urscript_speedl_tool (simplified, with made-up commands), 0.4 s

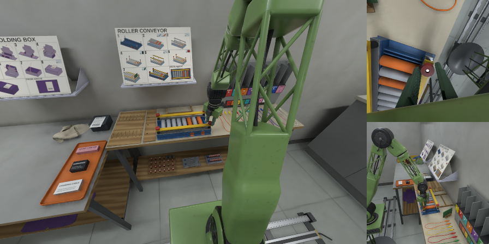R 177 547 602, 0 100 0, 67 0 -74, 33. Base. Camera 627, 0 66 75, 100 0 0

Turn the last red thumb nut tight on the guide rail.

speedl(in_tool([0.000, -0.001, 0.001, 0.00, 0.00, -1.38]), a=5)
rq_move(173)
set_base([0.000, 0.000, 0.000])
